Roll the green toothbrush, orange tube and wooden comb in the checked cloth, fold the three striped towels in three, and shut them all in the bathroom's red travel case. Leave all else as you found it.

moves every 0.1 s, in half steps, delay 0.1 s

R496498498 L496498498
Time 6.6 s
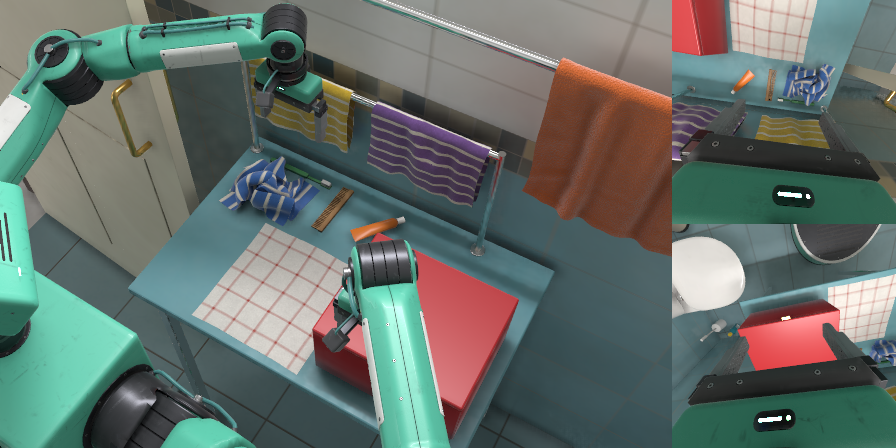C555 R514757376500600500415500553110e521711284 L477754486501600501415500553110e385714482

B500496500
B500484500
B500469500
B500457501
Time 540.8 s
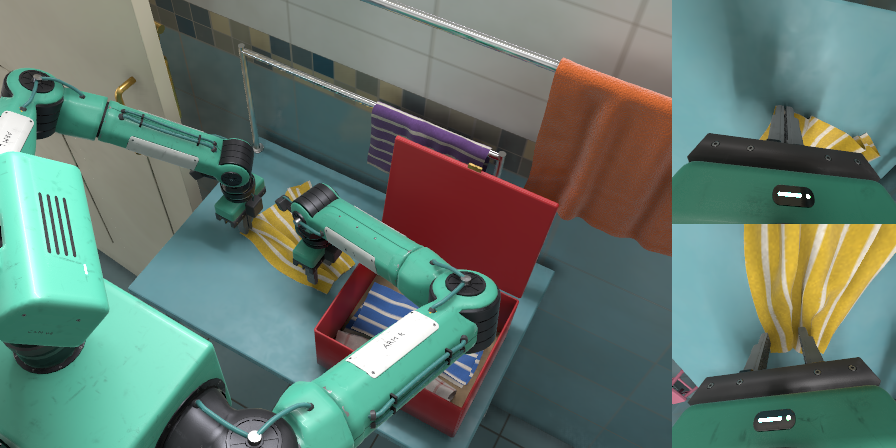C555 R488826451500600500553500585043e544741381 L448829481500600499553501585002e365733479

R513498486500500500494
R517500481
R517502481
R514504484
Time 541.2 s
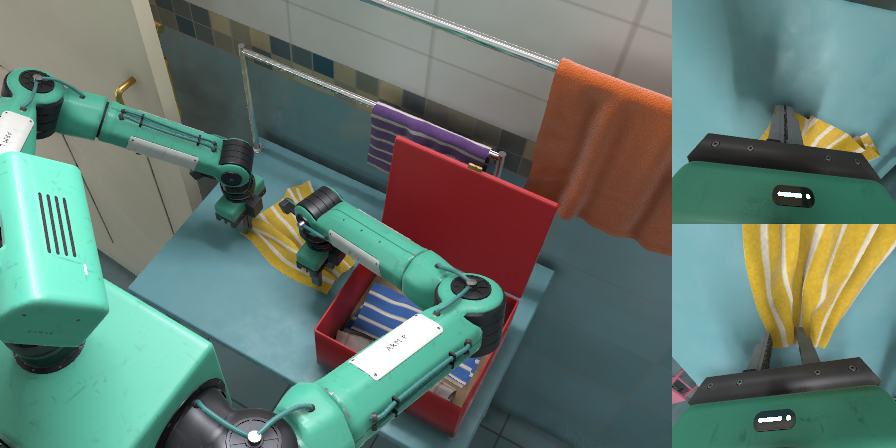C555 R491826448500600500553500585037e546740379 L448829481500600499553501585002e365733479

R509506489
R503512493
R502516495500500500497
R501514498
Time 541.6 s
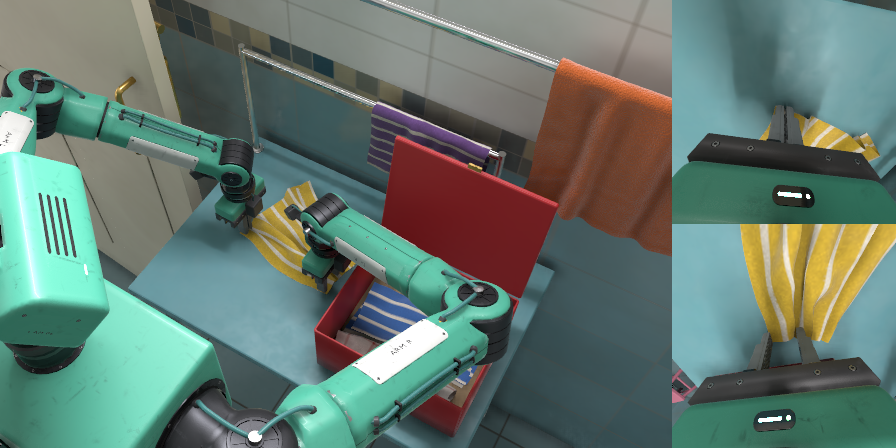C555 R493827446500600500553500585037e548741377 L448829481500600499553501585002e365733479

R501510498
hold
hold
hold
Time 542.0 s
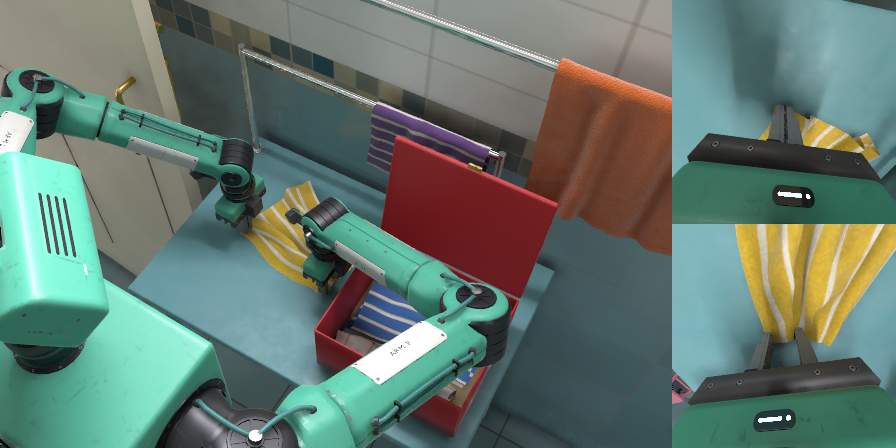C555 R493830446500600500553500585034e548742377 L448829481500600499553501585002e365733479

hold
R498502499
R498504499
hold
R499504497500500500495
hold
R501502498500500500494
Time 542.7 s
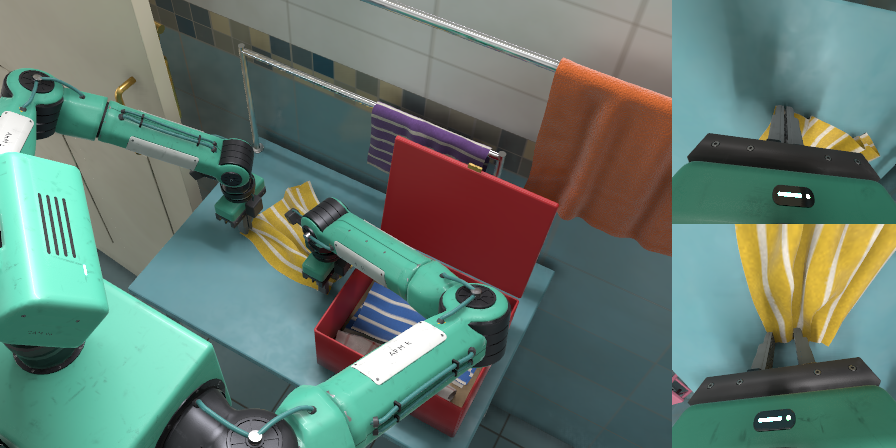C555 R493830446500600501553500585029e547742377 L448829481500600499553501585002e365733479

R502504501
R502504501500500500495
hold
R500504500500500500495
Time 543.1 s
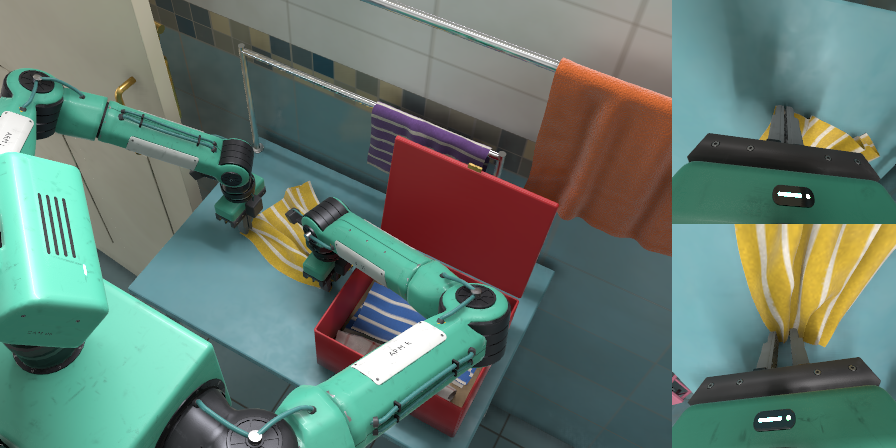C555 R493830446500600501553499585018e547742377 L448829481500600499553501585002e365733479

R502504501
R502504501498500499493
R502504501498500499493
R502502501
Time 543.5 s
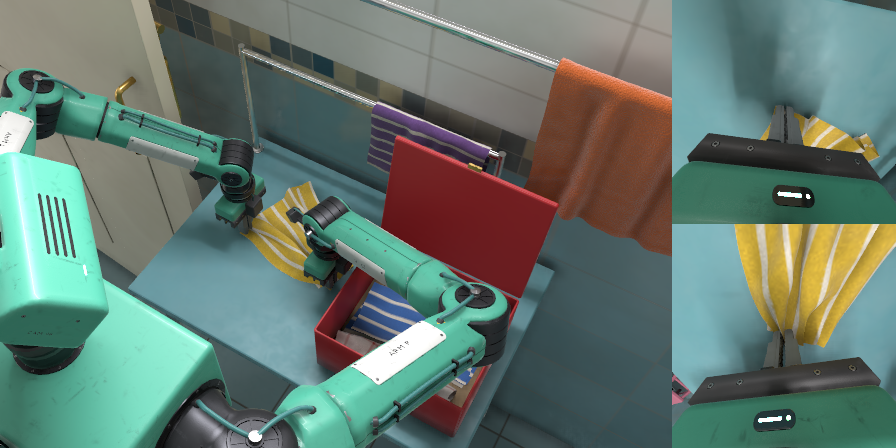C555 R494830447500600500553500585005e547742377 L448829481500600499553501585002e365733479

R502504501
hold
hold
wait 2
R502490501503500499500 L499492502502500501500
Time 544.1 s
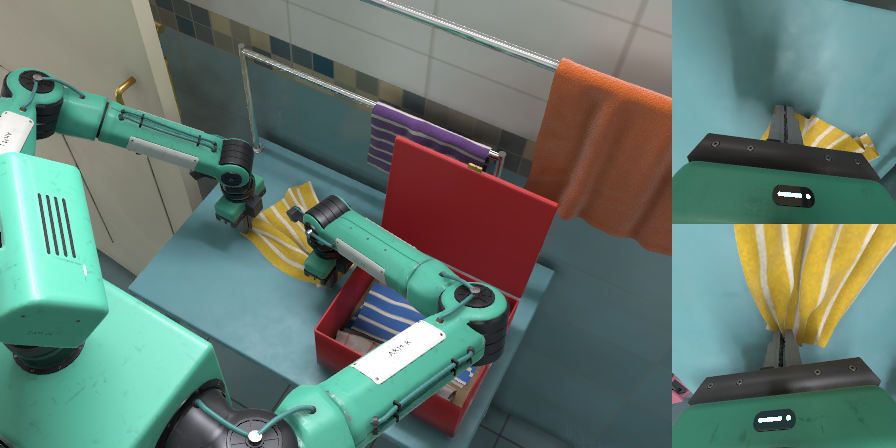C555 R494830447500600500553500585005e547742377 L448829481500600499553501585002e365733479

R503476503 L501476503504500500500
R501458507503500497500 L504458502505498498500
R501446507506500496500 L504446500505498498500
R503440508506500496500 L504440502506500496500
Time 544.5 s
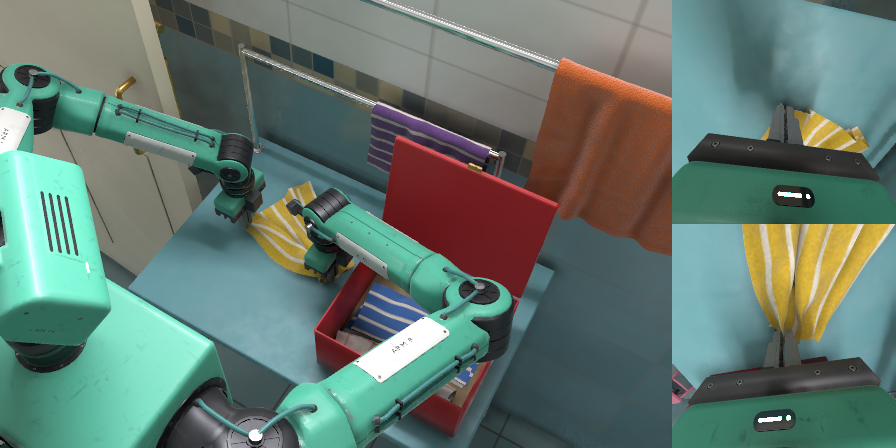C555 R494824449501600502552497585005e548740377 L448823482500600502552498585002e364730479

R505442509504500495500 L504440502506500496500
R504444511503500497500 L505442502505500498500e494468504
R504444511505500498500 L505444502505500498500e498466504
R503448508505500498500 L505448502503500497500
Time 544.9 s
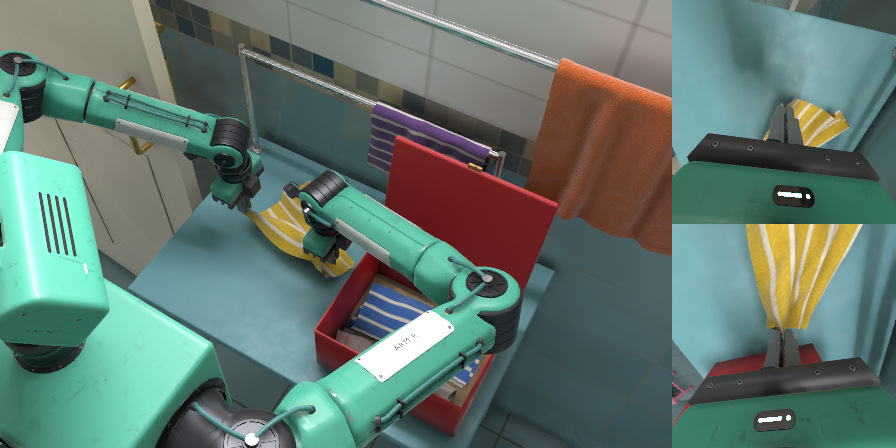C555 R495811451504600506552493585005e550733378 L449810482503600506552493585002e361724480

R502454505503500497500 L503456499503500497500
R502466505503500497500 L502466501503500497500
R503476503 L502476501
R500488500 L501488498
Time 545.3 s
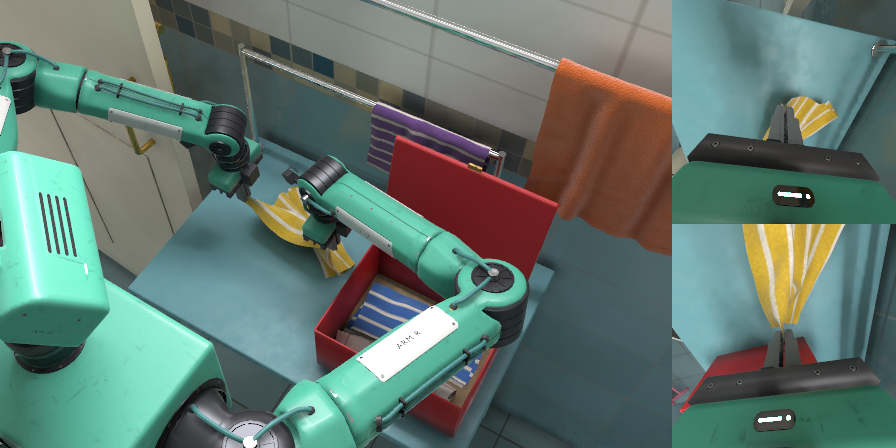C555 R496803453505599509552489585005e551728378 L450802483505600509552490585002e359719480

L501494498502500501500
hold
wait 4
L498500499
hold
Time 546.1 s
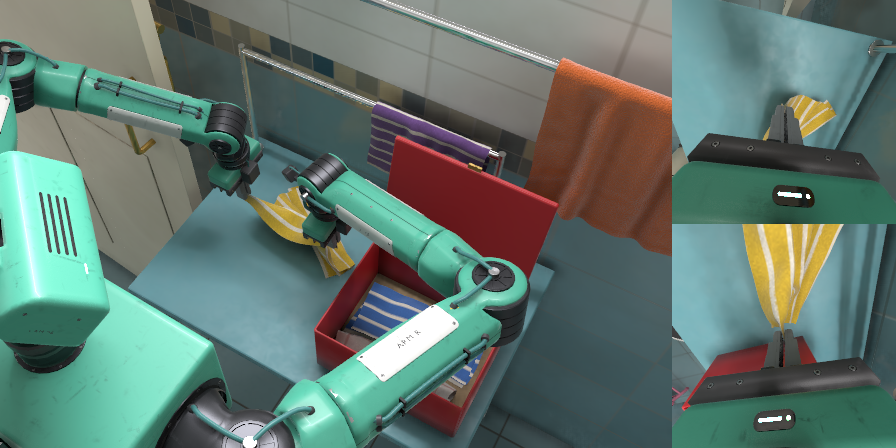C555 R496802453505599509552489585005e551727378 L450801483504599509552490585002e359718480

hold
hold
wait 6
R505482504503500499500 L504482502503500497500
R508464510503500497500 L507462508504500495500
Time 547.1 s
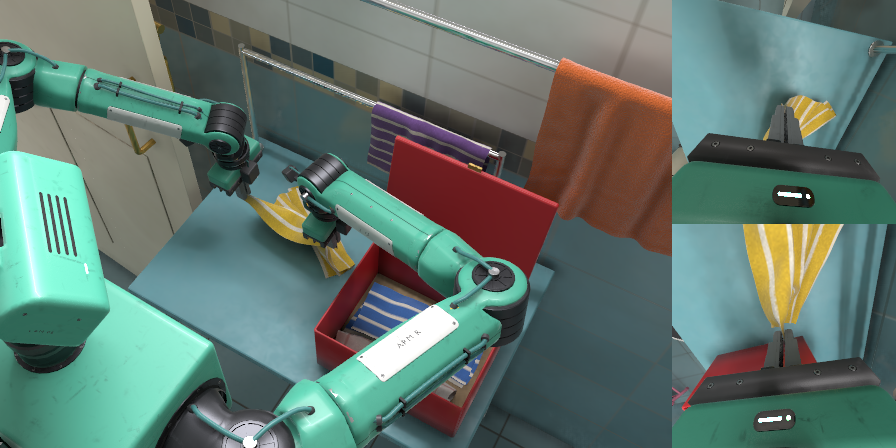C555 R496802453505599509552489585005e551727378 L450801483505599509552490585002e359718480

R510446516506500496500 L509444513506500496500
R512434521509500495500 L512434517506500496500
R515428524509500495500e502480501 L515430520507500494500e500466500
R516430523507500494500e497462507 L514430522509500495500
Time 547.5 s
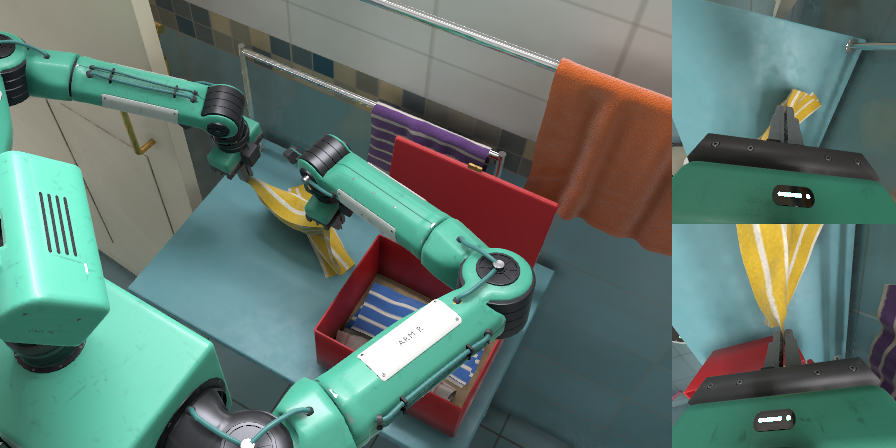C555 R498789458509599514552483584005e552722378 L453789487508599514551484584002e358714480

R516430523507500494500e496448509 L514428522509502495500
R515428524507500494500e497456507 L514428522507502494500
R515430524506500496500 L514430522506500496500
R515428524506500496500 L516426523506500496500
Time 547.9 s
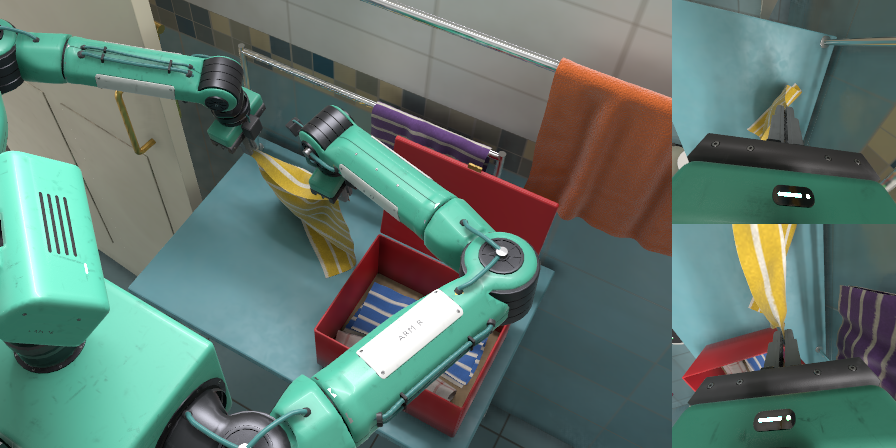C555 R502774463512597519551477583005e552713379 L456774492512597519551478583002e357706480

R516430523506500496500 L516430523506500496500
R516430523506500496500 L516430523506500496500
R515428524506500496500 L516430523506500496500
R513430524505500498500 L518430523506500496500
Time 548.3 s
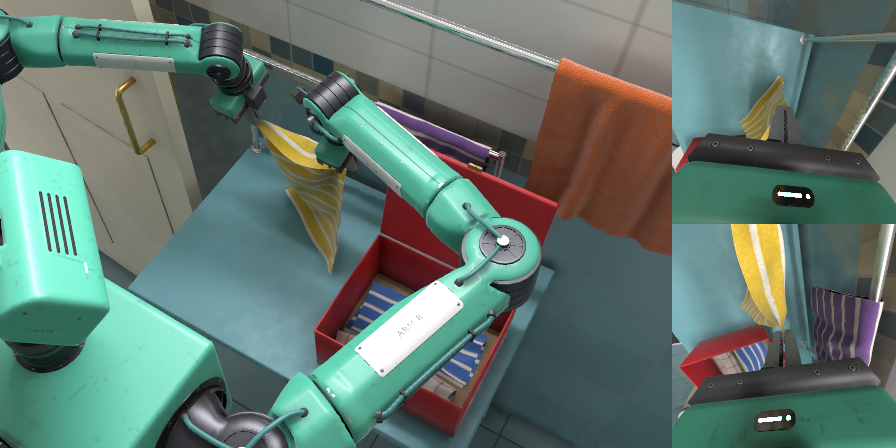C555 R506759469515596523550473582005e551706379 L459758497515596523551473582002e358700479

R514436522505500498500 L514436522505500498500e517472497
R514446517 L513446519e517474497
R510458511503500499500 L509458515503498499500
R506470507 L507470510503500499500
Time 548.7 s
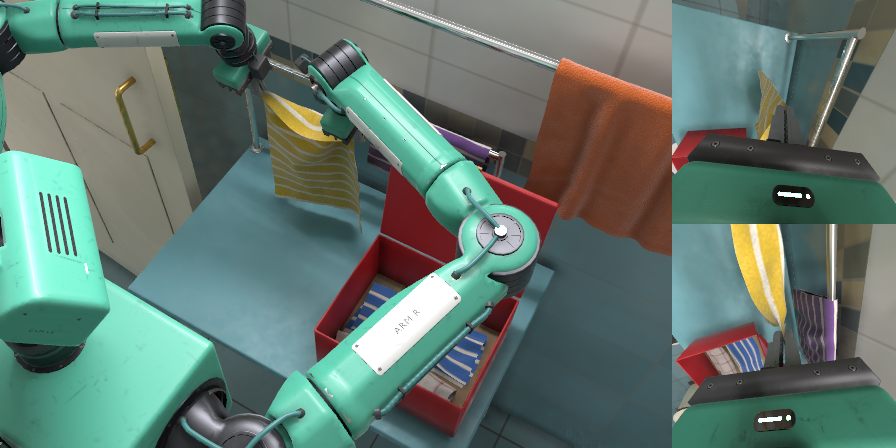C555 R508747474516595526550470581005e549699380 L462746502516595525550470581002e361695479

R503484503501500498500 L503484503503500499500
L501494498
hold
hold
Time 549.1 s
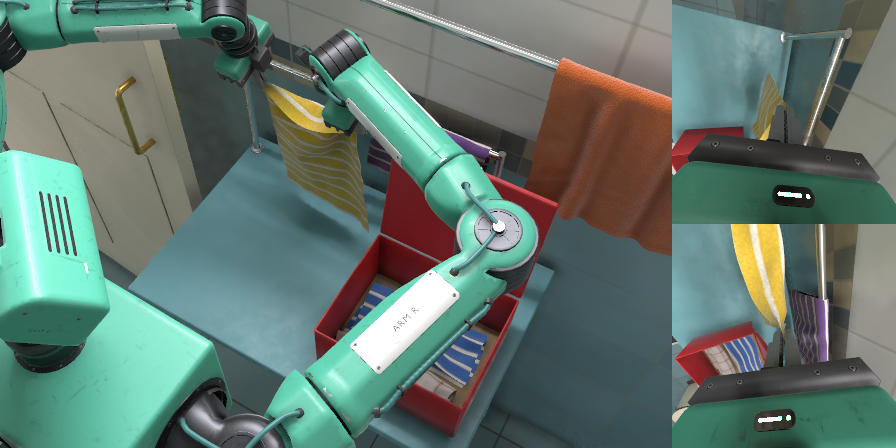C555 R509744475517595526550469581005e548698381 L463743503516595526550469581002e361693478

hold
hold
hold
hold
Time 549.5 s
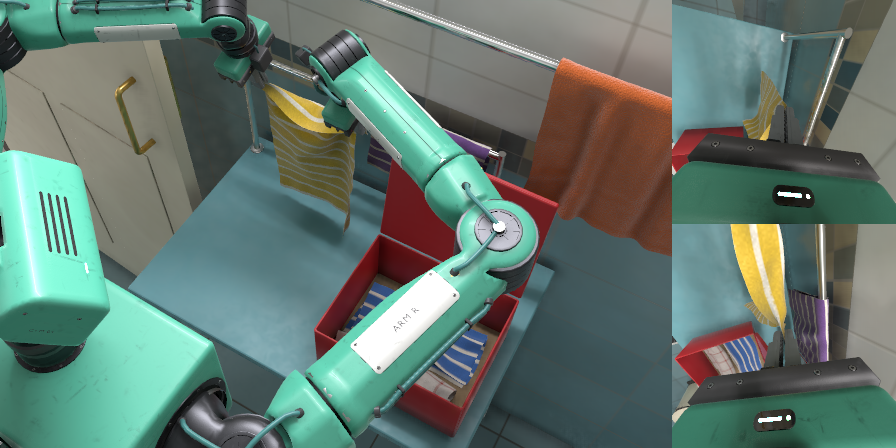C555 R509744475517595526550469581005e549698381 L463743503516595526550469581002e361693478

hold
hold
L499498497
R502500496499500502500 L495500502497500501500
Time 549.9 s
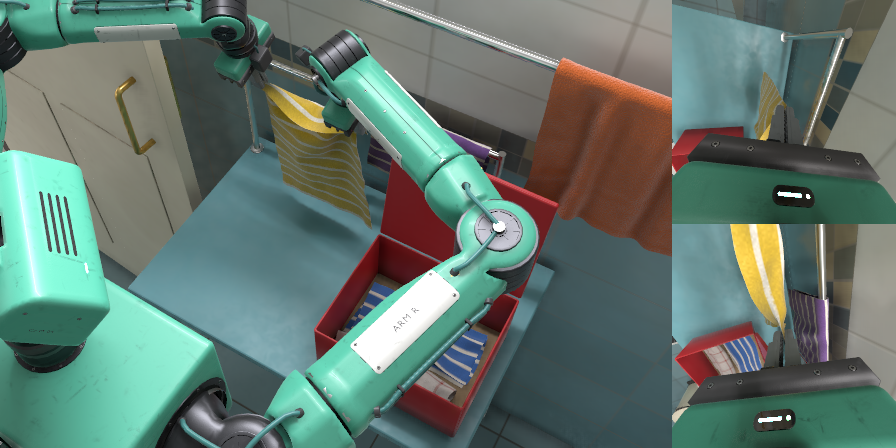C555 R509744475517595526550469581005e549698381 L463743503516595526550469581002e361693478

R501508494497500503500 L488508503495500502500
R492526479497500503500 L481526485
R480544462497500503500 L474544464497500503500
R474550455497500503500 L474550455497500503500
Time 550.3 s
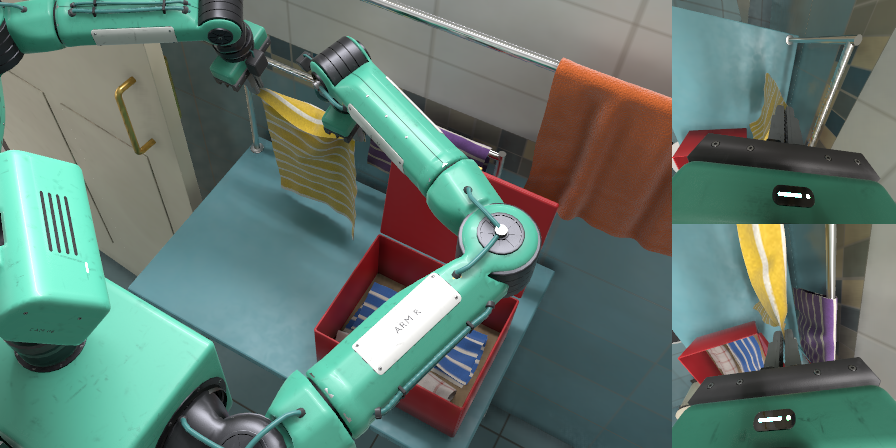C555 R508748472515596524550472582005e549699380 L460748502515596524550472582002e359695479

R476548456497500503500 L476548456497500503500
R475548458494500504500 L475546458494500504500e487514501
R475548458494500504500 L474546460494500504500
R475548458494500504500 L475546458494500504500
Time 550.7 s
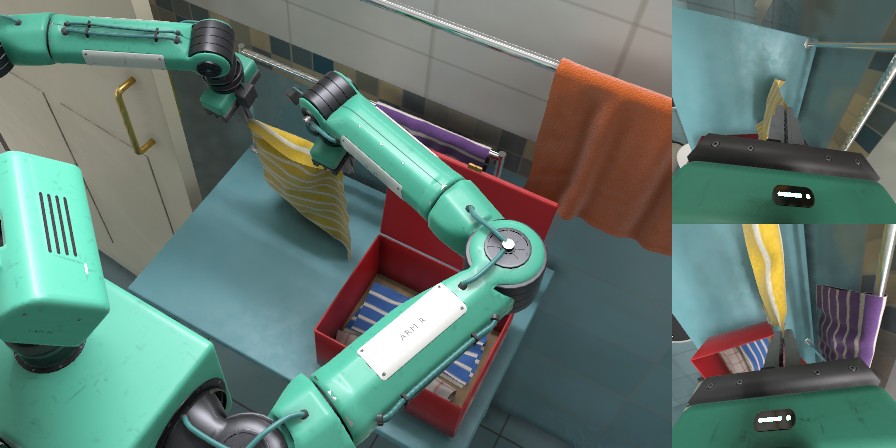C555 R502760463513597521551476583005e552704378 L454759493513597520551476583002e355699479

R475546458494500504500 L476546456494500504500
R475546458493500506500 L475546458494500504500
R477546459493500506500e504520495 L475546458493500506500
R477548459494500504500 L475546458494500504500
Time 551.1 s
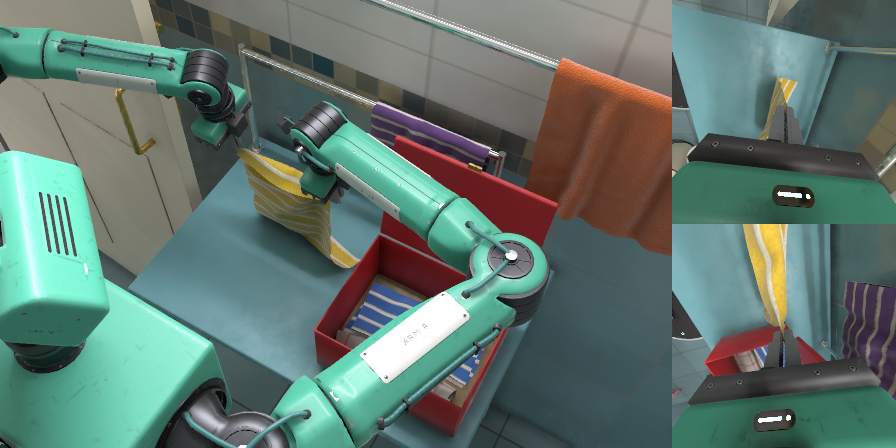C555 R497770455509598516552481584005e554710376 L449769484510598516551481584002e352703479

R475548458494500504500 L475546458494500504500
R474546460494500504500 L475546458494500504500
R477546459495500502500 L475546458494500504500e496516500
R478546457495500502500 L477546459495500502500
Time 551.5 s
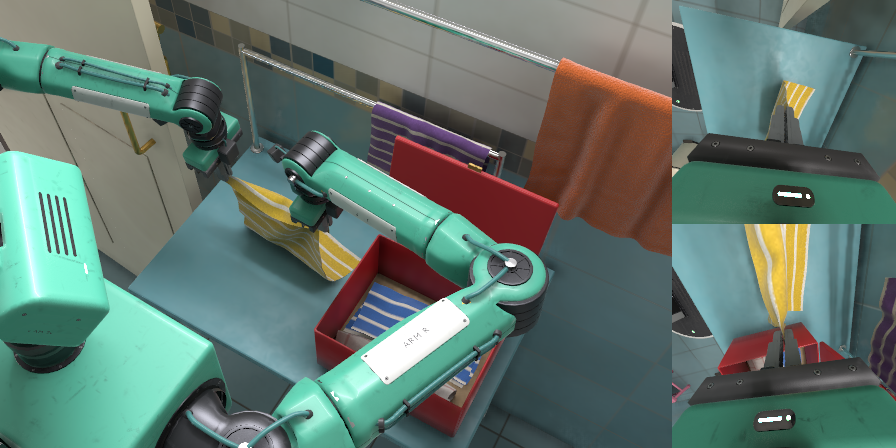C555 R492781446507599512552486584005e554715375 L443780476507599511552487584002e349708479

R475546458496500505500 L475546458495500502500
R474546460497500503500 L475546458497500503500
R475548458495500502500 L475546458497500503500
R475548458497500503500 L475546458497500503500
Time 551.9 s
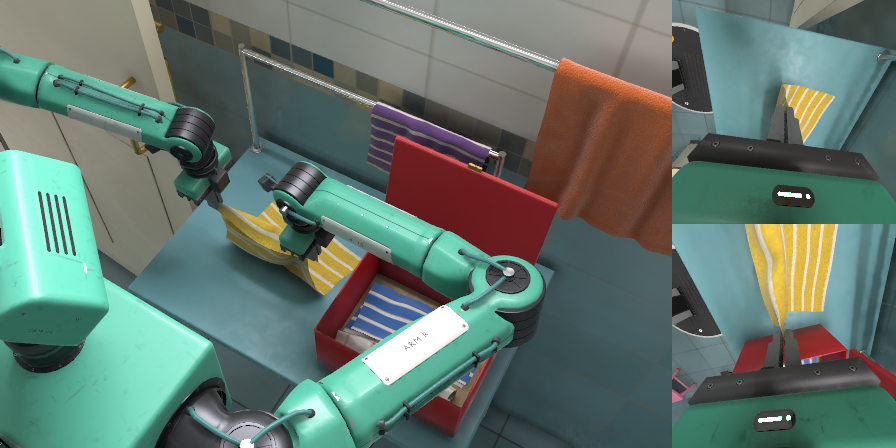C555 R486791438505599509552490585005e555721374 L438790467505600508552490585002e347712478

R475546458497500503500 L475546458497500503500
R477546459497500503500 L476546456495500502500
R475546458497500503500 L475546458495500502500
R475548458495500502500 L475546458497500503500e500518500
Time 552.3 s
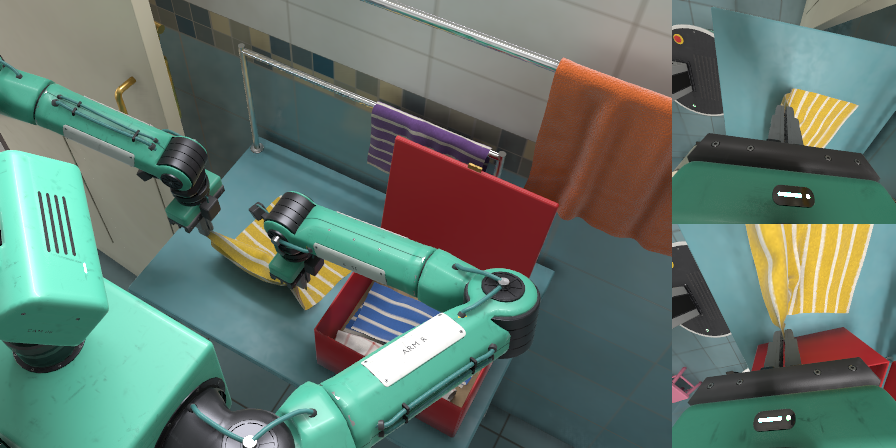C555 R481802429503600506552493585005e554728374 L433801458504600505552494585002e345718478

R475546458495500502500 L477546459497500503500e504520500
R477546459496500505500 L475546458494502504500
R477546459496500505500 L475544458494500504500
R475546458494500504500 L475544458494500504500
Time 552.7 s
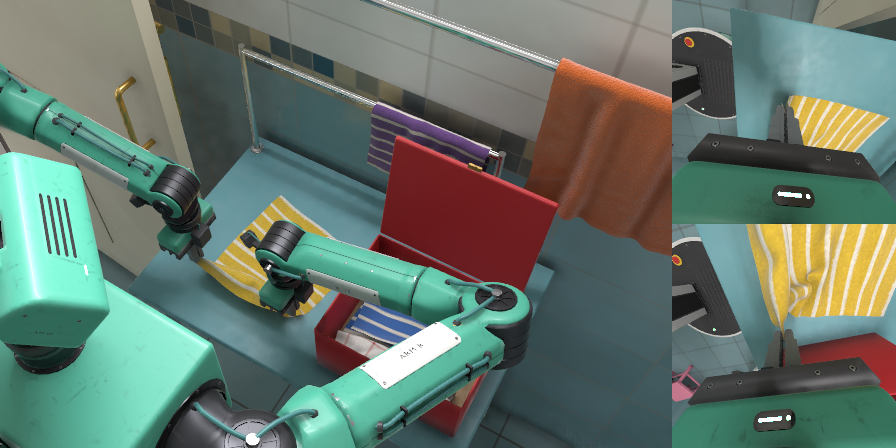C555 R476813420501600502553498585005e553735373 L427812450501600501553498585002e345723477

R475544458494500504500 L475544458494500504500
R478540461494500504500e492524499 L478540461493500506500
R480534467493500506500 L481534465493500506500
R485526476494500504500 L486526474494500504500
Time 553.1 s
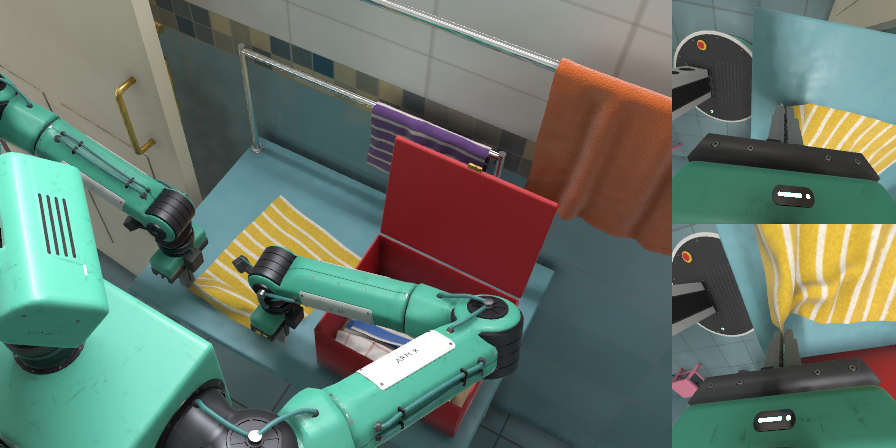C555 R471822412498600497553503585005e551742372 L423821442498600497553504585002e345730477

R490518482495500502500 L490518482
R495508491 L495508491497500501500
R498502495
L499498497
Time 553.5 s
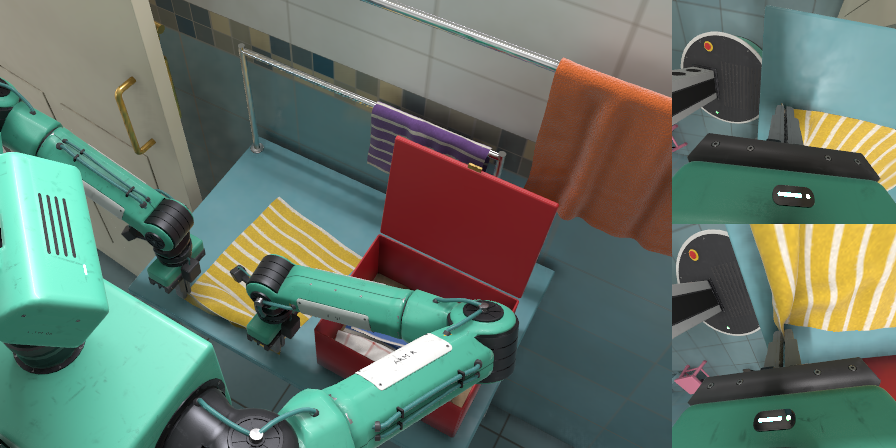C555 R469826409497600494553507585005e550745372 L421825439497600494553507585002e345733476

hold
R501496498500500500522 L499496497500500500524
R501490498 L499490497
R501480498500500500528 L499482497502500501534
